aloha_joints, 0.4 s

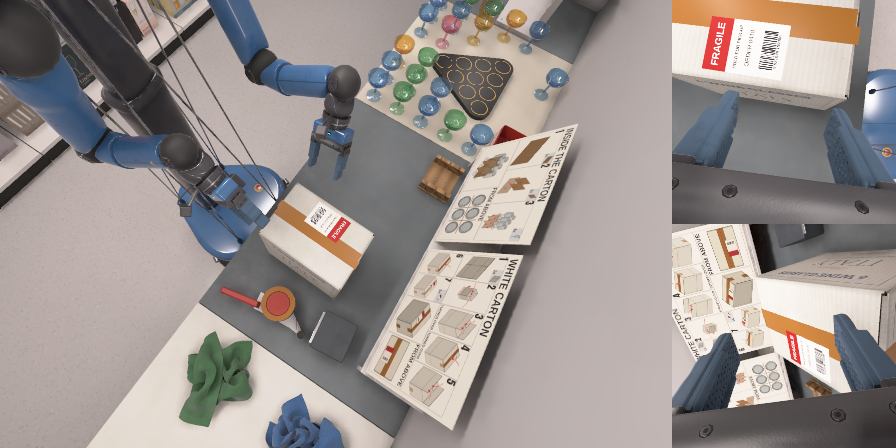R joints -6 -22 145 -13 -71 -76, 436 -227 358, 78 -13 -61, -60 10 -79, 80. L joints -14 19 105 32 -108 106, 522 -10 338, 8 -54 -84, -97 16 -19, 74. Torso joints 823. Base. Camera 673 -402 1105, -7 32 -94, 90 42 7
[-0.245, 0.338, 1.832, 0.554, -1.880, 1.851, 0.78, -0.099, -0.392, 2.524, -0.224, -1.248, -1.333, 0.86, 0.823, 0.000, 0.000, 0.000]

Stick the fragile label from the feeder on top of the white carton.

[-0.227, 0.331, 1.857, 0.566, -1.895, 1.844, 0.85, -0.103, -0.394, 2.524, -0.228, -1.247, -1.328, 0.86, 0.823, 0.000, 0.000, 0.000]
